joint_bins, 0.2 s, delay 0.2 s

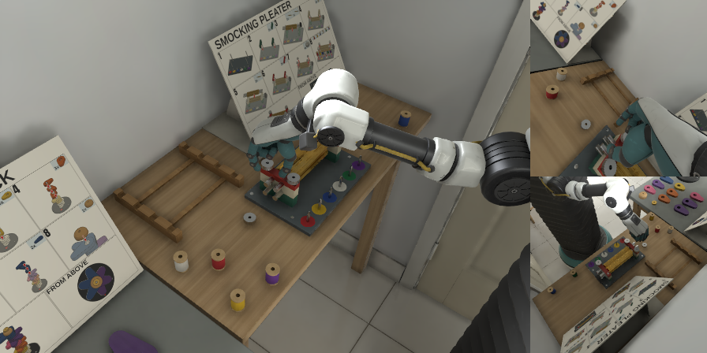R joints 27 3 80 -4 -70 11, 587 -274 124, 0 0 -100, 98 -20 0, 22, tips 15 21 124, 15 73 125, 6 43 75, -10 40 66, -22 39 60. Torso joints 408. Base. Camera 536 402 789, 6 -70 -71, -99 -12 3

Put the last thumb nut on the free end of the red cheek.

132 126 108 130 145 119 60 128 128 128 128 128 128 128 128 128 128 128 128 128 128 128 128 128 128 128
